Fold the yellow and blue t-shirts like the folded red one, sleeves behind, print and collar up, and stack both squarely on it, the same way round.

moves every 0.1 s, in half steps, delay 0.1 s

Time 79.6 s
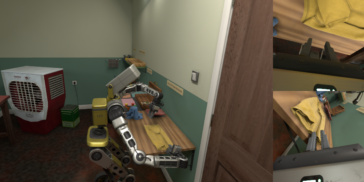C518 R568700517480517596525406522013e507680460 L534675589467594493527502404039e511622652

hold
hold
hold
R500496500496502503500
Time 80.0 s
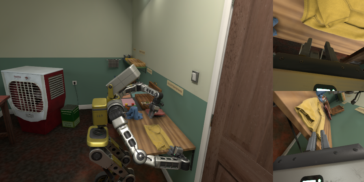C518 R568700513480517596525406522013e508679460 L534675589467594493527502404039e511622652

R502490501494502508500 L500500500501500498500
R502484501489504512500 L499502502
R501480503487506516503 L499502502502502496500
R501476503483508520500 L498502504501502494500
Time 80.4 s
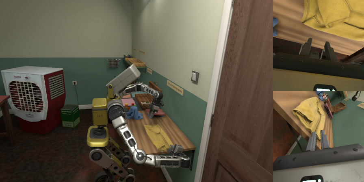C518 R569697513481522596532409527013e508677458 L534676589468594493527502404039e511622652

R501472503481510524500 L498502504501502494500
R502470505481510524500 L498502504501500494500
R502474505481510524500 L496502503501500494497
R502474505479510523500 L498502504501500494500
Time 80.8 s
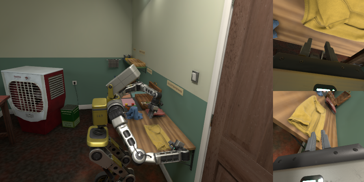C518 R569691514483532593549421536016e507673453 L533676590472596494527502404038e510621653

R501474507479510523503 L498502504501502494500
R502476510481510524500 L498502504
R502478510481510524500 L498502504501500494500
R500480509481510524500 L498502504501500494500
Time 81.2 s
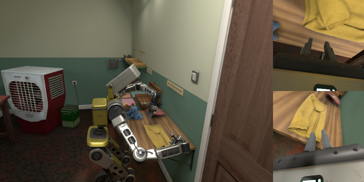C518 R569685516483544588566439543019e509667450 L533677590477597495526502403036e508621655

R500480509481512524500 L495502504501502494500
R501482512479516523500 L495502504
R502482517479522523504 L497502505502500496500
R503484520480524521500 L498502504501500494500
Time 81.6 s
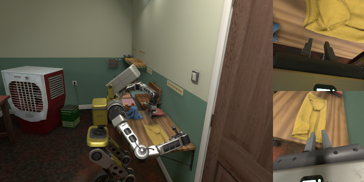C518 R570681519485555582581459542023e511663449 L532677591480598496525501403036e507620656

R501484523480524521500 L496502503
R501482528480526521500 L495502504500500496500
R501484532480526521504 L495502506502500496500
R501484537480524521500 L493502505502502496500
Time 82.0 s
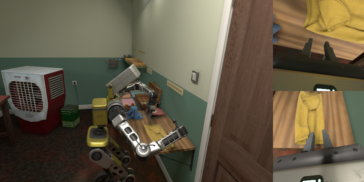C518 R570678524490564577591476532027e513660449 L531678592484599497525501403036e506620657

R499484540480524521500 L494502503500502496500
R497486541480526521500 L495504504501500494500
R497488541480526521503 L495504504
R498490544480524521500 L495504506502500496500e493490505
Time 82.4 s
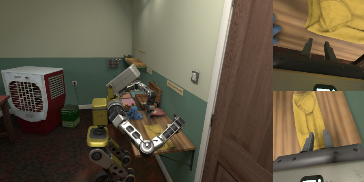C518 R569675532492573568598495517030e518658453 L530678593487599498525501403036e505620659

R497490546478524520500 L495502506500502496500e492492507
R495492545478526520500 L495502504500502496500
R495494540481524519500 L495502504500500496500
R498498526489514512500 L498502504
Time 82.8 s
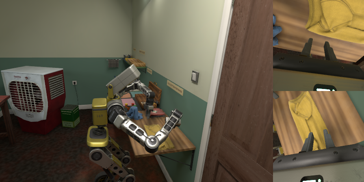C518 R569673542492582557599511498030e526655461 L529679594490600498524501403036e504619660

R499498511496506503503
R500500500500502500500
hold
hold
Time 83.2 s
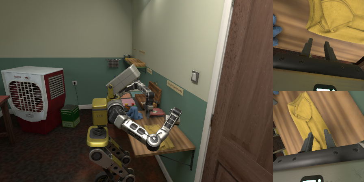C518 R568673544492583555599515493033e529654464 L529679595491600498524500403036e503619661

hold
R497500519491510509500 L498502504501500498500
R494500537485520517500 L497504505502500496500
R494500546483526516500 L496504507501502494500
R495502545484530510500 L495504504499502493500
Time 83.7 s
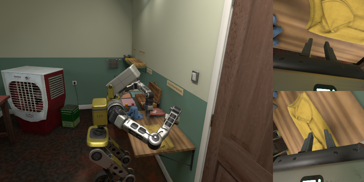C518 R568673548490586550597520485033e532654468 L529679595492600499524501403036e503619661

R494502546484530505500 L495504504
R495504549486530506500 L496504507500500496500
R494506551486532506500 L496504507498502495500
R494506551486532506500 L496504507498502495500
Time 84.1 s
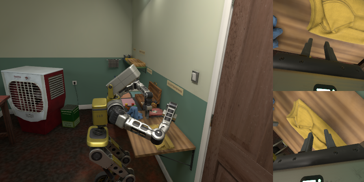C518 R567674558495591542590523462033e537651477 L528680596496600499523500403036e501619663

R493506553485530508500 L496504507498500495500
R492508554485530508500 L499504506501500494500
R492508554486530506500 L496506507501502494500
R492508554486530506500 L496506507498502495500
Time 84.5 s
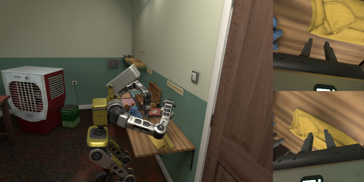C518 R565676571499595530575521437033e542648493 L527681598501600498522498403036e499620666

R490510554486530506500 L496506507498500495500
R490512554486530506500 L498506508500500496500
R489512551486530506500 L499506506500502496500
R489512551486530506500 L499508506498502495500
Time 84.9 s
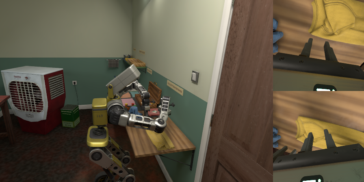C518 R563677581499598521560517422033e543646504 L526682599505600498522497402036e497620667

R489512551486532506500 L498508508499500493500
R490512549486530506500 L498510508500500496500
R489516548486524506500 L499512506
R488524545486518506500 L502516505
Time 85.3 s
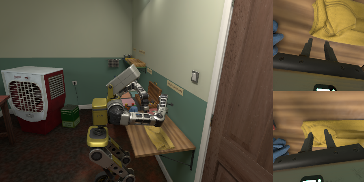C518 R561680592498599510540510409033e541644520 L526684601509600497521495402036e495622669

R489530544487516504500 L502520505
R488534541487514504500 L501522507
R490532537487512503500 L503522508501500498500
R491530531489512503500 L502520505
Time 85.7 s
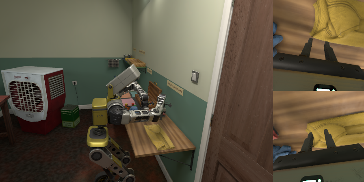C518 R558686602494600500527501404033e536642535 L526688602509600497521495402036e494624670

R493522523492508503500 L501516503
R494516515495506502500 L502510501
R498508508 L502504501
hold
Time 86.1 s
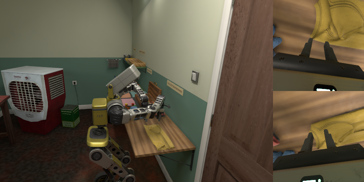C518 R557691607492599493521495402033e530641545 L527692603509600497521495402036e494626670

hold
R499508502 L499508502
R499518502 L499518502500500500497
R498530504 L499530502
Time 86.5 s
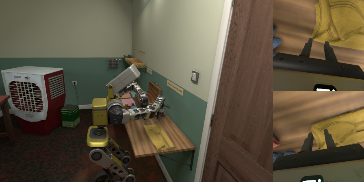C518 R557693607492599493520495402033e530642546 L527693603509600497521495402036e494626670

R498538504 L501538503498500499500
R498542504 L500540504e500512500
R498540504 L500540504e502514501
R498532504e491518509 L499532502e503514499
